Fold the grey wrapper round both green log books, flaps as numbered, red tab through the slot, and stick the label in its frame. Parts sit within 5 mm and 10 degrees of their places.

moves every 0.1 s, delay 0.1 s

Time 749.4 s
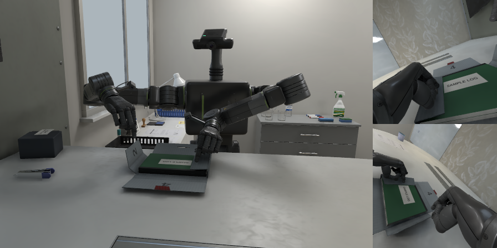C513 R456560479526595482556470423000t520544593i515564628m506545583r490540571l478538562e398540573 L509580475468578446494556583000t521456580i517451625m506457574r490460567l478462560e596527512

Rt495434498i505537483m499574508r498586518l491579521
Rt498459485i504515489l494573496
Rt499483488i502506495l498541482
Rt501494494r501509495l501512489
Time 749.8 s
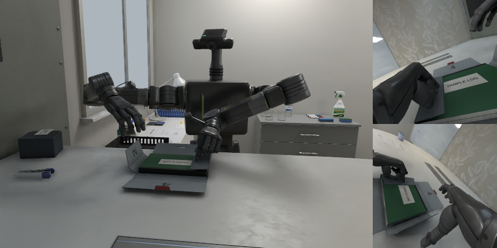C513 R456560479526595482556470423096t514470613i520626610m504627610r487622610l470610597e398540573 L509580475468578446494556583000t521456580i517452625m506457574r490460567l478462560e596527512

R502499500500499500500t501498497l500506493
R504499499499495500500i500501499
R506499497497489499500
R509499495496482498500
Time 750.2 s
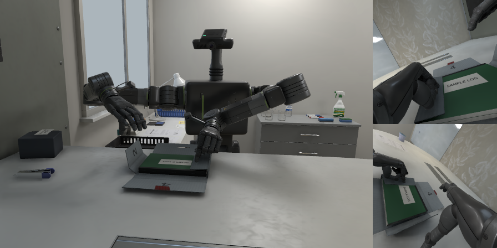C513 R457560478527595483558470424096t515464606i521630607m504630608r488631605l470624585e399539572 L509580475468578446494556583000t521456580i517452625m506457574r490460567l478462560e596527512

R511499493494477497500e505493481
R513499492493473496500e507491475
R513499491493473496500
R513500492494475496500
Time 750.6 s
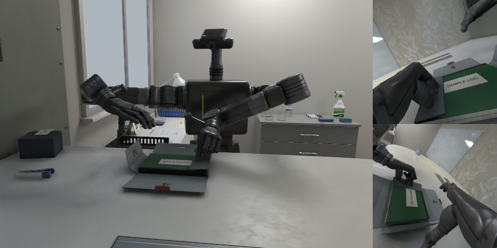C513 R461560476535593485575463446096t515464606i521630607m504630608r488631605l469625584e400537566 L509580475468578446494556583000t521456580i517452625m506457574r490460567l478462560e596526512

R513502493494477496500
R514505494494478494500
R515509493494479492500e513511469
R518513494495485491500e510517477
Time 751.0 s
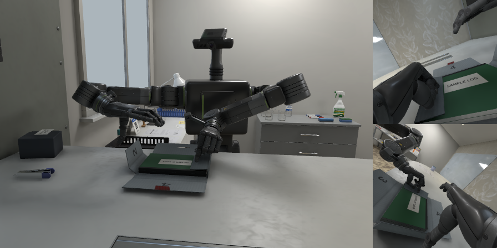C513 R466561473545589490586454475096t515464606i521630607m504630608r488631605l469625584e405536554 L509580475468578446494556583000t521456580i517452625m506457574r490460567l478462560e596526512

R522514496497493491500e506520487 Le498501500
R525507498498499493500e504517493
R527499499499500497500e504511493
R527498497500500502500e506506490
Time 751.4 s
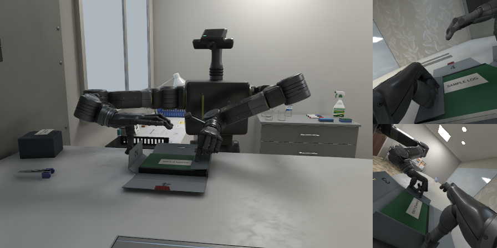C513 R474565471556583493582444489096t515464606i521630607m504630608r488631605l469625584e408543547 L509580475468578446494556583000t521456580i517452624m506457574r490460567l478462560e596526512

R525501495501501506500e508505487
R522504493501501508500e509500485
R519506493501501509500t500500501
R516509494501500511500
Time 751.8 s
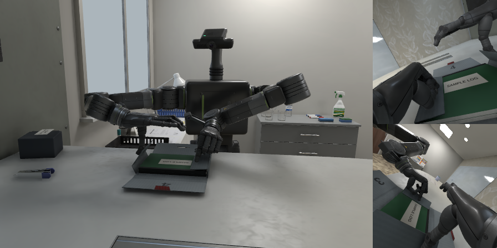C513 R483566469551586493585449488096t515463606i521630607m504630608r488631605l469625584e411545543 L510580475468578446494556583000t521456580i517452624m506457574r490460567l478462560e596526512

R513511496501500512500
R510512497501500512500
R509513498502500512500
R508513498502500513500
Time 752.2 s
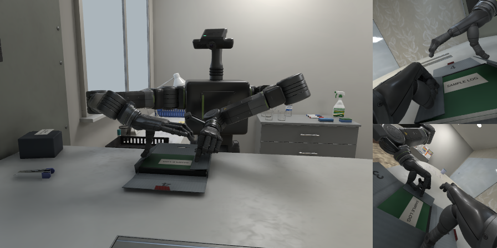C513 R487570467537593495592463488096t516463606i521630607m504630608r488631605l469625584e414542538 L510580475468578446494556583000t521456580i517452625m506457574r490460567l478462560e596526512

R507513498502500513500
R506512499501500512500t498501500
R505512499501500511500
R504511500501499510500
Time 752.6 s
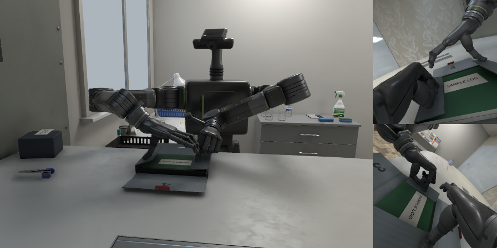C513 R489576466521598497597479486096t516463606i521630607m504630608r488631605l469625584e418539534 L510580475468578446494556583000t521456580i517452625m506457574r490460567l478462560e596526512

R504511500501499509500
R503510500501500508500t498501501
R502509500501500507500
R501507500500500506500
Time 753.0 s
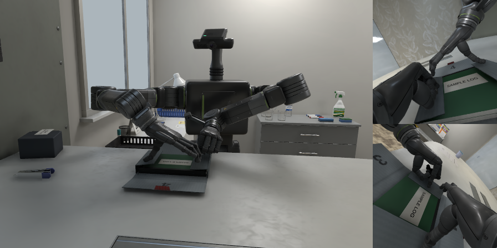C513 R489580465507600499599492486096t515463606i521630607m504630608r488631605l469625584e421537531 L510580475468578446494556583000t521456580i517452625m506457574r490460567l478462560e596526512

R501505501500499504500
R502503501
hold
R501500501
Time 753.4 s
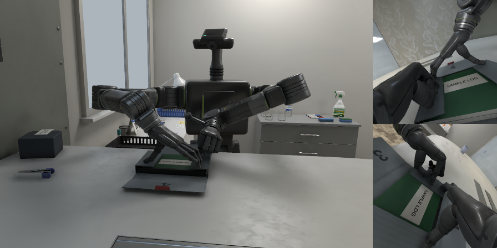C513 R489583465501600499599499487096t515464606i521630607m504630608r488631605l469625584e422537529 L510580475468578446494556583000t521456580i517452625m506457574r490460567l478462560e596526512

R501500501500500500500
hold
Rm501500500
Rt498501500
L503498500501501500500
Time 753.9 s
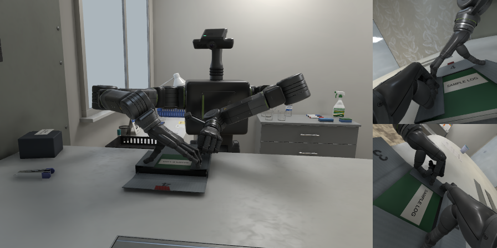C513 R489583465501600499599499487096t515464606i521630607m504630608r488631605l469625584e422537529 L510580475468578446494556583000t521456580i517452625m506457574r490460567l478462560e596526512

R501501501t498501501 L506494501503504499500
R502501501500500500500e501497499 L511486502508510497500
R502502501m500500501 L518476504513518496500i500499500
R502502502500500501500 L521472509514525493500
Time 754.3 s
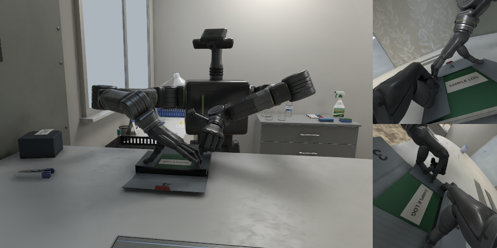C513 R489583465501600499599499486096t514464606i521630607m505631607r488631605l469625584e422536529 L512577475466582454503550587000t521456580i517453624m506457574r490460567l478462560e600524513

Rt499501501 L518476516510528491500e547467525
L512483523505530488500i500498501e530466525
Rt500501501m500497502 L507490529502530486500i500498501
L504493532500531485500
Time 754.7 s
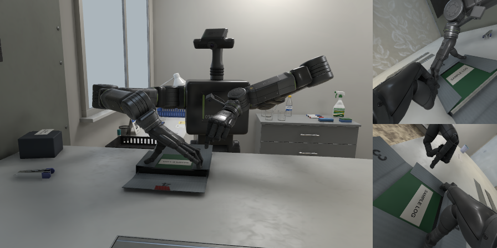C513 R490583465501600499599499486096t514464606i521630607m504633607r488631605l469625584e422536530 L518570483466591477541536584000t521456580i518454624m506457574r490460567l478462560e618511522

Rt501501501m500496502 L503495534499531484500
L503496531498529485500e486452528
Rm500495503 L503497525498523488500e478453529
Rt501501501 L502498521499519491500
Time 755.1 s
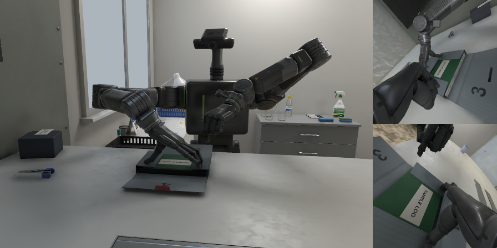C513 R490583465501600499599499486096t514464606i521630607m504632607r488631605l469625584e422536529 L519569495478597487575525561000t521456580i518452625m506457574r490460567l478462560e618496532

Rm500495503 L501499520499517492500
Rm500494503 L500497521498520491500e418439560
Rt501501501 L501496524497524489500e418451560
Rt501501501 L502498530496529487500e444473543
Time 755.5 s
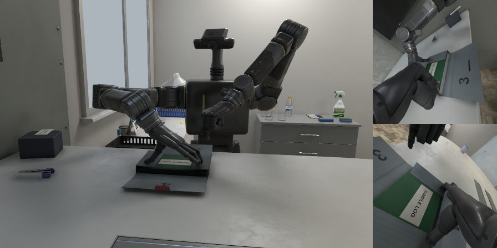C513 R490583465501600499599499486096t515464606i521630607m504631607r488631605l469625584e422536529 L520568502486598489591517539000t521456580i518452625m506457574r490460567l478462560e601477546

Rm500494503 L501500533496531487500e480492517
Rt502501501m500495503 L500502531495532489500e495498504
L499502529495532490500e502501497
L496504528494533492500e505504491
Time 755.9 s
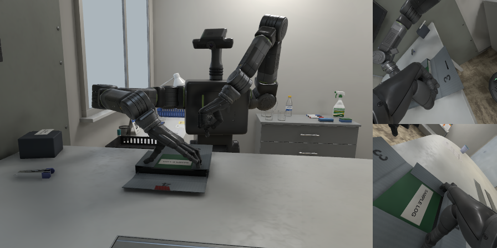C513 R490583465501600499599499486096t515464606i521630607m504629608r488631605l469625584e422536529 L520568514497599486600502498000t521456580i518452625m506457574r490460567l478462560e587469558

Rt502501501 L493504527493533493500e506506487
Rm500498502 L493505526493532494500e506508484
L493506525493531495500e506510482
L495510522493528496500e503511481
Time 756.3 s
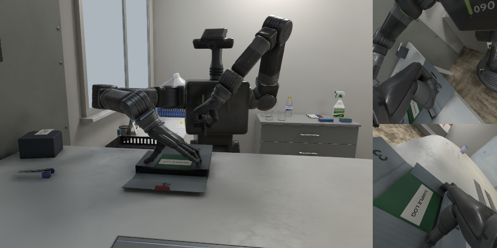C513 R490583465501600499599499487096t515464606i521630607m504629608r488631605l469625584e422536529 L517570524499597477590491457000t521456580i518452625m506457574r490460567l478462560e589472553

R501502501m499498502 L496514518494524496500e498512480
L497521512496517497500e495514479
L498527505e492516478
Rm499499502 L500526501500503500500
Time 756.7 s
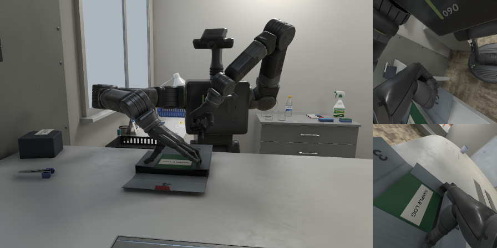C513 R490583465501600499599499487096t515464606i521630607m504629609r488631605l469625584e422536529 L515577530496596471573483434000t521456580i518452625m506457574r490460567l478462560e589476546

L501519500500501500500
Rt501501500m499499501 L501510500
Rm499498501
Rt500501501
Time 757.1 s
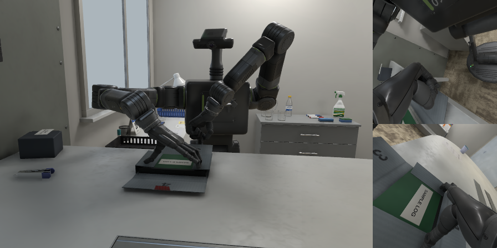C513 R490583465501600499599499487096t516464606i521630607m504631609r488631605l469625584e422536529 L515584529496596471572483433000t521456580i518452625m506457574r490460567l478462560e587480541

hold
Rt500501501
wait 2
L501499498
Rm499497501 L501497496
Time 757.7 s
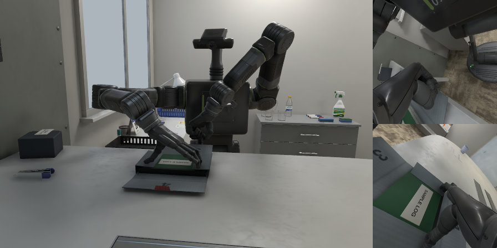C513 R490583465501600499599499487096t515464606i521630607m504631608r488631605l469625584e422536529 L515584529496596471572483433000t521456580i518452625m506457574r490460567l478462560e587480541

L501492493
L500486492
L499480488
L498476485i499500500e509498501
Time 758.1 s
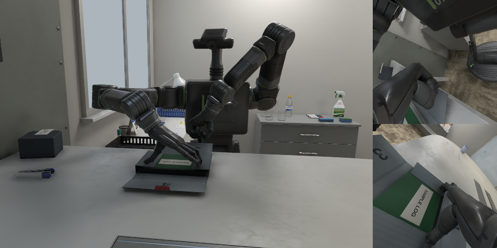C513 R490583465501600499599499487096t515464606i521630607m504630608r488631605l469625584e422536529 L515581527496596471572483433000t521456580i518452625m506457574r490460567l478462560e587480541

L498473480e513503496
L499473476e514507492
Rt501501501 L499473472e512509490
L498475471e509510488
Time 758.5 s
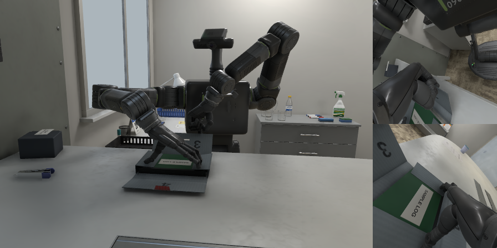C513 R490583466501600499599499487096t515464606i521630607m504630608r488631605l469625584e422536529 L514572520496596471572483433000t521456580i517451625m506457574r490460567l478462560e592480540

L498476469e504510488
Rm500498502 L498479468e502513486
L498483466i500502499e499516484
Rt500501501 L498488465
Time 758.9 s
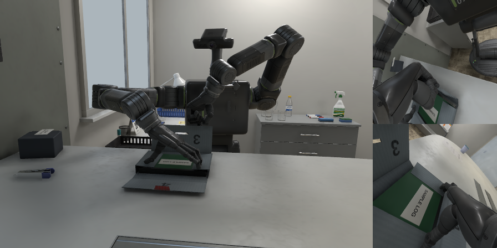C513 R490583465501600499599499487096t515464606i521630607m504630608r488631605l469625584e422536529 L513563508496596471572483433000t521456580i517451625m506457574r490460567l478462560e594485536

L498493464
Rm500497502 L498499464i500503499
L498508466i500504499
L499516470i500502499e492526480
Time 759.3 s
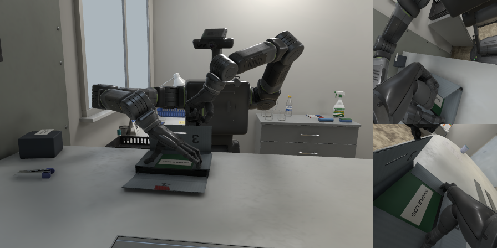C513 R490583465501600499599499486096t515464606i521630607m504631608r488631605l469625584e422536529 L512560494496596471572483433000t521456580i517452625m506457574r490460567l478462560e592491530

L499523479i500502499e496526482
L500525487i499500500
L500526494i500499500
L501524497
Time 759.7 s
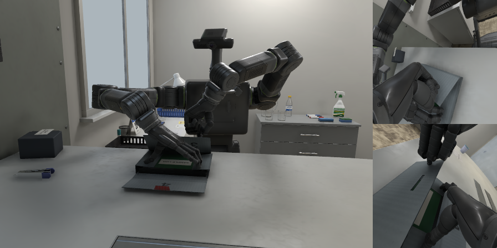C513 R490583465501600499599499486096t515464606i521630607m504631608r488631605l469625584e422536529 L511567485496596471572483433000t521457580i518456623m506457574r490460567l478462560e590500523

L501522499i499497501
L501519499i499498501
L501513500
L501508501i499497501
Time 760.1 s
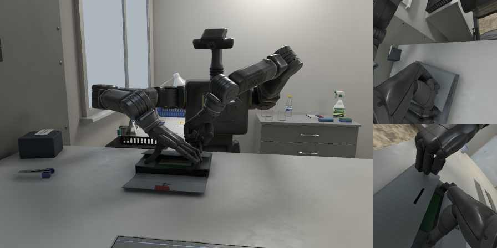C513 R490583465501600499599499486096t515464606i521630607m504631608r488631605l469625584e422536529 L511576483496596471572483433000t521456580i518456623m506457574r490460567l478462560e589504521

Li499495502e502505497
hold
Rm500497503
Li498492503
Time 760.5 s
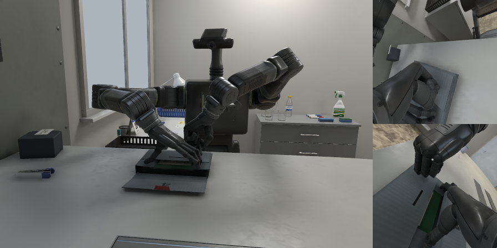C513 R490583465501600499599499486096t515464606i521630607m504631608r488631605l469625584e422536529 L511577483496596471572483433000t521456580i518457623m506457574r490460567l478462560e590506520

L501503501i498491503
Rt500501501i500499501m500495503r500498501l500499501 Li498490503
R500500500t500506506i500493506m500492506r500493506l502495506 Li498489503
R500497499t500512510i500488510m500487510r500488510l502490510
R499491497t500512509i500487510m500486510r500488509l502491509 Li498490503
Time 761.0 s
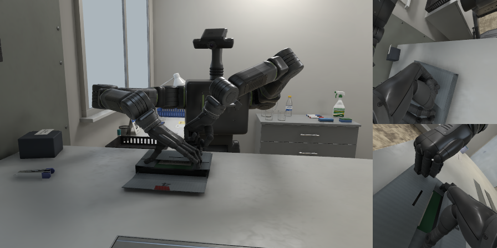C513 R490583465501600499599499486096t515464607i521628609m504630610r488628607l470623586e422536529 L511577483496596471572483433000t521456580i518456623m506457574r490460567l478462560e590506520

R497484493t500510507i500487509m500485510r500487509l501490509 Li498490503
R491477484501500500500t500507504i500486508m500485508r500487508l500490508 Li498489503
R483471471500500498500i500487506m500487506r500488505l500490508
R478473463500506498500t500504502i500486504m500487504r500487502l500491506 Li497485504
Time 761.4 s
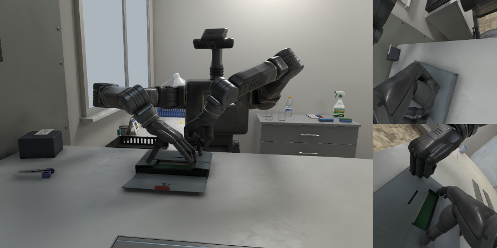C513 R488577462501600500599499486096t515477617i521611622m504613622r488612619l472610598e424534528 L511577483496596471572483433000t521457580i518457623m506457574r490460567l478462560e589506520

R477479462501517499500t500505503i500490502m500489502r500489501l501490506e515488489
R481486469502523501500t500508504i500491500m500489500r500487500l501491505 Li497484504
R487492479502522502500t500508504i500489500m500489500r500488500l501491504 Li497486504
R492496486502520502500t500510504i500489500m500488500r500488500l500490503
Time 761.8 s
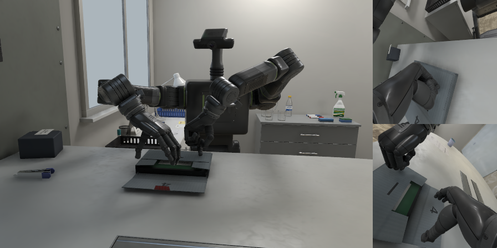C513 R480569448503600501595498469096t515484621i521595626m504598625r488596622l472597606e430531524 L511577483496596471572483433000t521457580i518456623m506457574r490460567l478462560e590506520

R494499489502520503500t500510502i500488500m500488500r500488500l500488502 Li497485504
R494499489502522503500t500509501i500488500m499488500r500488500l500488500 Li497484504
R495500489503523503500t500510500i500489500m499488500r500494500l500490500
R494500488503525503500t500511500i500495500m500495500r500495500l500496500 Li497482504
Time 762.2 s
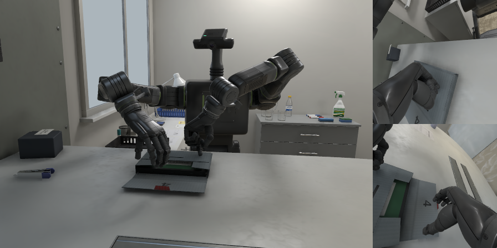C513 R476569443500600504583502445070t515496625i521580625m504582625r488580622l473581609e430528524 L511577483496596471572482433000t521456580i518456623m506457574r490460567l478462560e590506520

R494500488503527504500t500511500i500497500m500495500l500498500e505487500
R493500488503528504500t500511500l500499500e507485499
R494501489503528504500t500511500 Li497482504
R494502489503527503500t500501500i500499500
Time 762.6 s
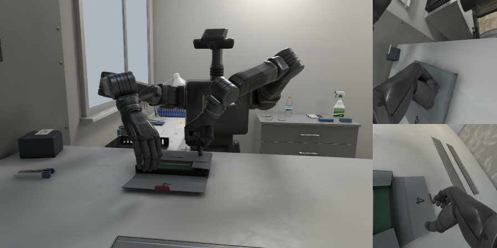C513 R474569438498600509559509420050t515510625i521574625m504574625r488575622l473576609e431524524 L511577483496596471572482433000t521456580i518455624m506457574r490460567l478462560e590505520

R495503490503525503500t501516498i500491499m500495499 Li497481504
R495504491503523503500t500503500i500499500m501500500
R495505493503521503500t500503500i500501500m501500500 Li496480504
R496509494502517503500t499498500i500505500m500502500
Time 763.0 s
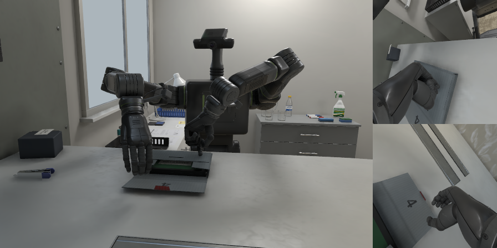C513 R471571434498599514528514405033t516522624i521569625m504571625r488575622l473576609e436521522 L511577483496596471572482433000t521456580i518455624m506457574r490460567l478462560e590505520

R497516496502515502500e509499496 Li496479505
R498522498501510501500
R499523501 Li496478504
R500521502 Li496477505
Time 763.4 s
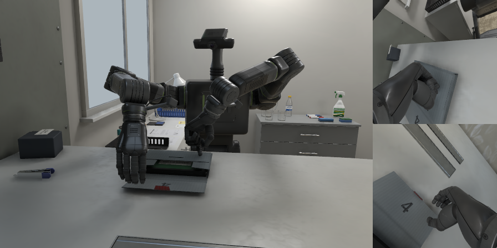C513 R470576432499598517508517402039t515520624i521573625m504573625r488575622l473576609e439521520 L511577483496595471572482433000t521456580i517453624m506457574r490460567l478462560e590505520

R500514503 Li496480505
R500507502 Li496480505
Li496477504
Li496479504
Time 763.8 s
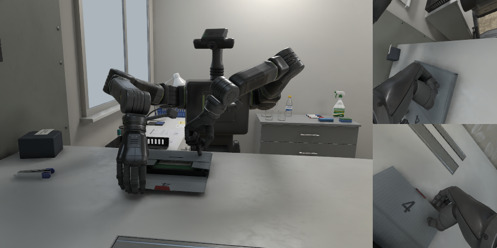C513 R470583432499598517507517402039t515520624i521573625m504573625r488575622l473576609e438523520 L511577483496595471572482433000t521456580i517452624m506457574r490460567l478462560e590505520

Li496480504
Li497481503
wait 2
R500499501
R499499501
hold
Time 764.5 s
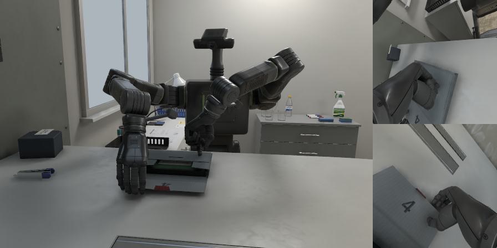C513 R470583432499598517507517402039t515520624i521573625m504573625r488575622l473576609e438523520 L511577483496595471572482433000t521456580i517452624m506457574r490460567l478462560e590505520

hold
hold
R500499503500501501500
R501498505
R501494507500501500500 Li497480504
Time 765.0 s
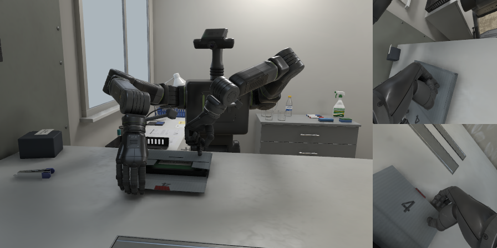C513 R470583432499598517507517402039t515520624i521573625m504573625r488575622l473576609e438523520 L511577483496595471572482433000t521456580i517452624m506457574r490460567l478462560e590505520

R501489508
R501483510
R501479511
R502477514e493486511
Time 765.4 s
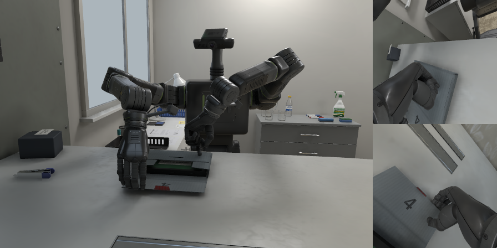C513 R470580435499598517506517402039t515520624i521573625m504573625r488575622l473576609e436521522 L511577483496595471572483433000t521456580i517452624m506457574r490460567l478462560e590505520

R503477518499498500500e491484513
R503478523497496500500 L499505503
R502479527496494500500 Li497480503
R502480529494493499500 L499506504i497481503
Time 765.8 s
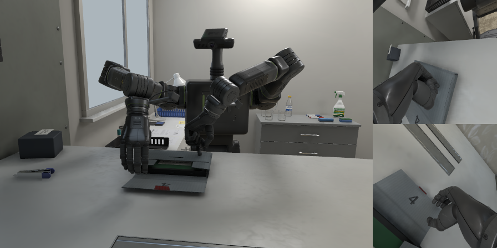C513 R471571441498599515508515402039t515520624i521573625m504573625r488575622l473576609e432515527 L511577483496595471572483433000t521456580i517452624m506457574r490460567l478462560e590505520

R503481530493493499500 Li497482503
R503483532493493499500 Li497481503
R504486533494493499500 L500505504
R504490533495494498500 L500505504
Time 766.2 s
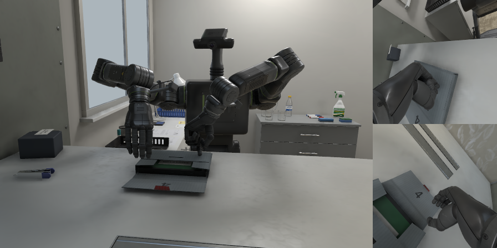C513 R471564452498600506518507402039t515520624i521573625m504573625r488575622l473576609e422514537 L511577483496595470572482433000t521456580i517453624m506457574r490460567l478462560e590505520

R504494533495495498500e480505525
R504499534495495499500e481506525 L500505504i497480504
R504503534495494499500e481510525
R504509533495494498500e481515524 Li496479504
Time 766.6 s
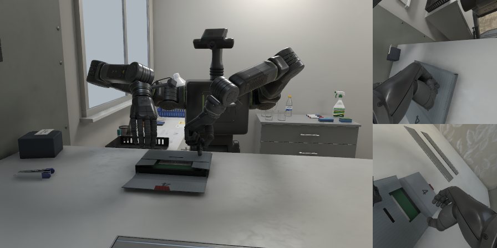C513 R473562464500600499525499403039t515520624i521573625m504573625r488575622l473576609e413516547 L511577483496595470572482433000t521456580i517453624m506457574r490460567l478462560e590505520

R503514530494494498500e483517523 L500505504
R503519526494495498500e484520521
R503520522495495498500
R502519518497497499500 L500505504
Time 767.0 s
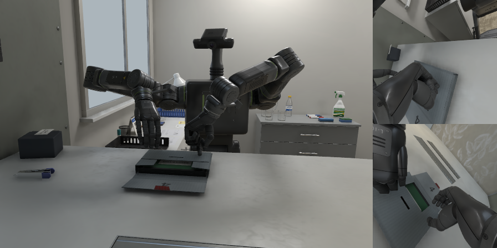C513 R474567476503600491532490406039t515520624i521573625m504573625r488575622l473576609e406522557 L511577483496595470572482433000t521456580i517453624m506457574r490460567l478462560e590505520

R502514514498498499500 Li496479504
R502510510
R502506507 Li496478504
R501503504
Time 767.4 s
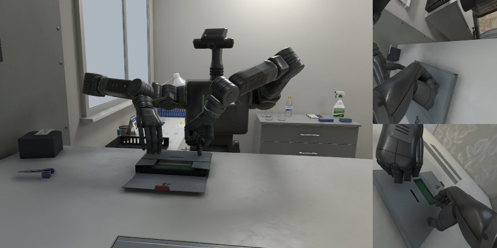C513 R474573481505599487535487407039t515520624i521573625m504573625r488575622l473576609e403528561 L511577483496595470572482433000t521456580i517453624m506457574r490460567l478462560e590505520

hold
hold
R501499501
hold
R501497498
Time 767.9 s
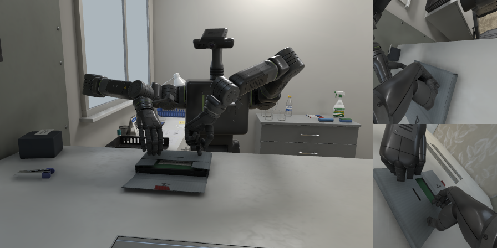C513 R474575482505599488535487407039t515520624i521573625m504573625r488575622l473576609e403528561 L511577483496595470572482433000t521456580i517452624m506457574r490460567l478462560e590505520

R500493494502501501500
R499488483505503502500
R498483469508506503500 Li497479503
R497484455510508503500e527470462
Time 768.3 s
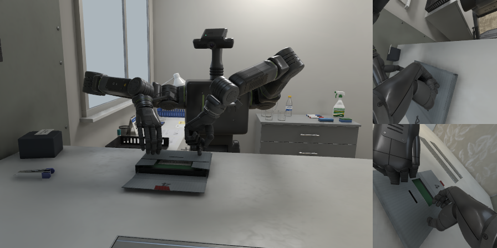C513 R474572478503600492533491406039t515520624i521573625m504573625r488575622l473576609e405526559 L511577484496595470572482433000t521456580i517452625m506457574r490460567l478462560e590505520

R497490447511509503500e533473457 Li497480503
R495496444511509502500e537480455
R495500443511510502500e540489454
R493501443510510502500e544495453
